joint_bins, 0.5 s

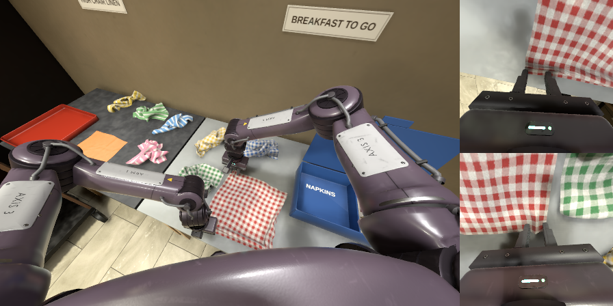R joints 91 13 -127 76 -54 8 5, 517 -89 13, 1 0 -100, 49 87 1, 26. L joints 80 23 -118 119 -66 -24 163, 277 69 13, 0 0 -100, -34 -94 0, 35. Torso joints 767. Base. Head -8 52. Camera 129 -10 671, 61 -9 -79, -14 -99 0

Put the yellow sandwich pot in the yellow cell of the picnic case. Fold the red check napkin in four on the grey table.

128 127 128 127 128 128 128 81 128 128 128 128 128 128 128 81 128 128 128 128 128 128
